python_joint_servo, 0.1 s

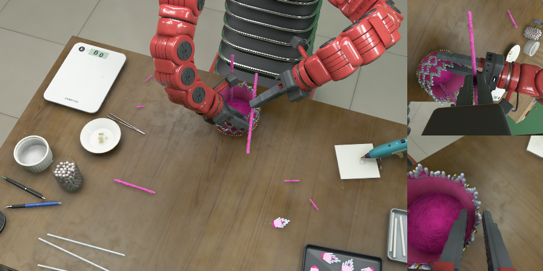R joints -29 33 14 -11 29 -26 37, 563 95 49, -33 53 -78, 75 65 12, 22. L joints -6 12 35 22 108 -35 63, 584 124 181, 18 -64 -74, 60 -53 60, 6. Torso joints 632. Camera 1285 271 1212, -48 -20 -86, -34 94 -3
right.servo_j([-0.507, 0.579, 0.246, -0.190, 0.505, -0.453, 0.638])
right.gripper.move(0.022)
left.servo_j([-0.109, 0.216, 0.602, 0.382, 1.889, -0.612, 1.107])
left.gripper.move(0.006)
torso.move(0.632)

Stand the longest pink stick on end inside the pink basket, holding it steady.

right.servo_j([-0.507, 0.580, 0.245, -0.190, 0.505, -0.453, 0.641])
right.gripper.move(0.019)
left.servo_j([0.022, 0.194, 0.621, 0.406, 2.198, -0.614, 1.470])
